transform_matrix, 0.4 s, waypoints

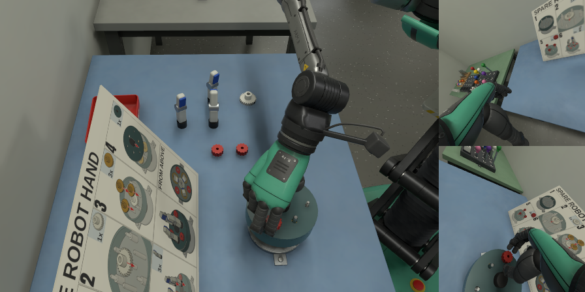R 569 -152 118, -1 0 -100, 98 22 -1, 31, tips 14 24 125, 24 70 125, 6 70 125, -10 40 66, -22 39 59. L 542 178 242, 0 0 -100, -100 0 0, 96, tips 15 12 123, 21 -106 124, 4 -106 125, -12 -107 122, -28 -104 102. Base. Camera 849 8 686, -42 -46 -78, -75 66 2
right matrix: -0.219 0.976 -0.009 0.569 0.976 0.219 0.003 -0.152 0.005 -0.008 -1.000 0.118; gripper: 0.031; thumb: 0.014 0.024 0.125; index: 0.024 0.070 0.125; middle: 0.006 0.070 0.125; ring: -0.010 0.040 0.066; little: -0.022 0.039 0.059
left matrix: 0.001 -1.000 -0.001 0.542 -1.000 -0.001 0.000 0.178 0.000 0.001 -1.000 0.242; gripper: 0.096; thumb: 0.015 0.012 0.123; index: 0.021 -0.106 0.124; middle: 0.004 -0.106 0.125; ring: -0.012 -0.107 0.122; little: -0.028 -0.104 0.102
base: 0.000 0.000 0.000

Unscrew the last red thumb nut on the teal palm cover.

right matrix: 0.639 0.769 -0.006 0.572 0.769 -0.639 0.000 -0.151 -0.004 -0.005 -1.000 0.119; thumb: 0.015 0.023 0.124; index: 0.024 0.070 0.126; little: -0.021 0.039 0.059
left matrix: 0.001 -1.000 0.000 0.542 -1.000 -0.001 0.000 0.178 0.000 0.000 -1.000 0.242
